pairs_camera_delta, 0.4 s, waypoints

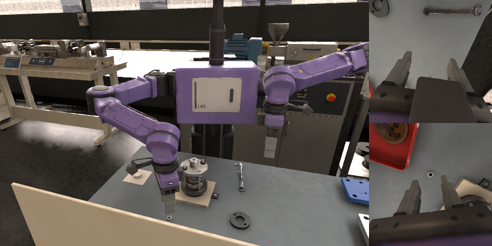R -48 232 685, 3 91 42, -30 -39 87, 39. L 270 77 749, 2 91 42, 33 -40 86, 70. Base. Camera 557, -2 -91 -41

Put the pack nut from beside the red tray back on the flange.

R: position x=+2 y=+45 z=+21 rotation rx=-0.1 ry=-1.4 rz=-0.7 grip=-15 | L: position x=+0 y=+0 z=+0 rotation rx=-0.1 ry=+0.0 rz=+0.0 | base forward=+0 left=+0 turn_left=+0.0
